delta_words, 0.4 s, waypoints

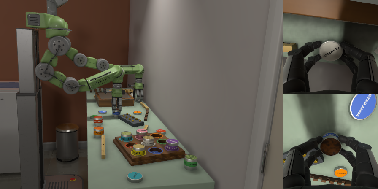R -149 469 1682, -1 100 0, -22 0 97, 36, tips 18 -26 146, 18 26 147, -18 27 146, -18 -27 146. L -10 499 2126, 0 100 0, -35 0 94, 42, tips 19 29 146, 18 -29 146, -18 -30 146, -18 31 146. Base. Camera 515, 1 21 98, 100 -4 0

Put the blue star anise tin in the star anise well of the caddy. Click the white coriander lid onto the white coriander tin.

R right 1 up 40 near 1 close 15t500507498i500490497m500489497r500511497 L up 13 close 14t500492498i500512498m500513497r500486497 B500500500
